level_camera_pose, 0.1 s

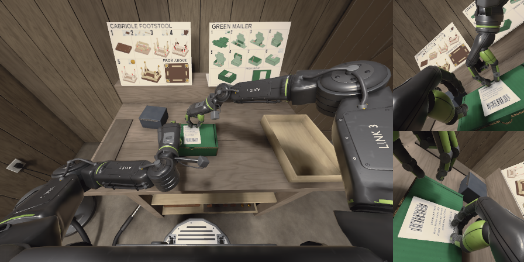R -10 455 435, -7 100 3, -96 -7 26, 11, tips 14 33 124, 24 59 126, 6 60 125, -10 40 66, -22 39 59. L -76 408 338, -2 79 61, 7 61 -79, 21, tips 15 -29 124, 24 -65 125, 6 -65 125, -10 -40 66, -22 -39 59. Base. Head 0 49. Camera 1404, 0 75 66, 100 0 0
R497614359493600503404493526011t500500500i500500500m500500500r500500500l500500500 L481602334498579561507561421021t500500500i500500500m500500500r500500500l500500500 B500500500 E500500

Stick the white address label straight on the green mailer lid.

R498616358493600502403493525023t500489502r500501500 L478603336496588548510548413024t500501501i500499501m500499501r500500501l500499500 E500499
